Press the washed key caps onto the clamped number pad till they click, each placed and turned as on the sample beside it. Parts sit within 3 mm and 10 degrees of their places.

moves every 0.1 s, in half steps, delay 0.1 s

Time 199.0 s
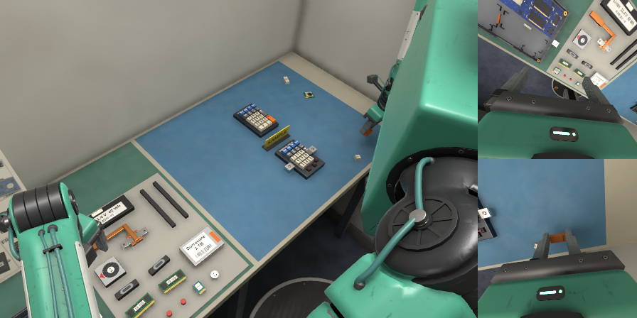C550 R615722472484597516570499571033e636584497 L435677322500600500539500592110e479631240

R412498445499416503500
R422500450499426503500
R431500456501434502500
R431498457501436502500
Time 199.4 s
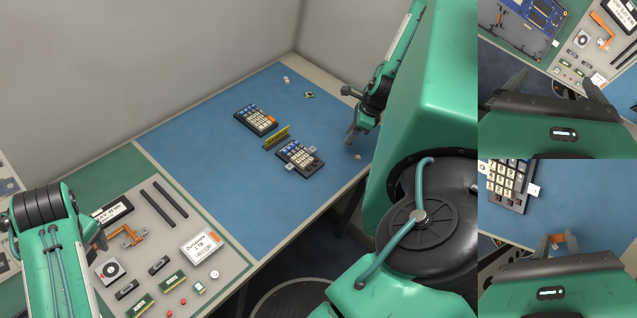C550 R597722461478597504519500598033e639588496 L435677322500600500539500592110e479631240

R434500459501434502500
R436502458500432500500
R436502460500432500500
R441508461500430500500
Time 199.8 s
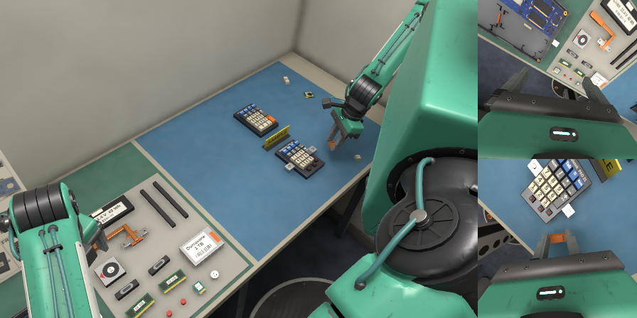C550 R583722452479597494472500596033e646599492 L435677322500600500539500592110e479631240

R446518463501428502500
R461520473501444502500
R480514485500470500500
R496506493500488500500
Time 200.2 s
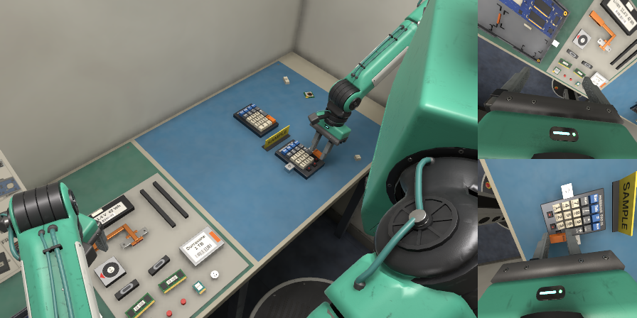C550 R573726446483597485434500575033e647613489 L435677322500600500539500592110e479631240

hold
hold
hold
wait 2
R502502499
